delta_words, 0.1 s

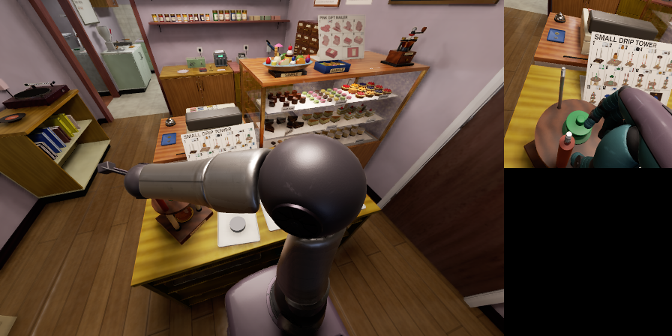R -319 459 367, -39 92 4, 7 -1 100, 21, tips 15 22 124, 15 72 125, 7 44 74, -10 41 66, -21 39 60. Base. Camera 774, 0 70 72, 100 0 0

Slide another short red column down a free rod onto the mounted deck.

R right 42 up 28 away 18 ccw 3 tipright 2 open 2t500499500i500501500m500500500r500500500l500500500 B500500500
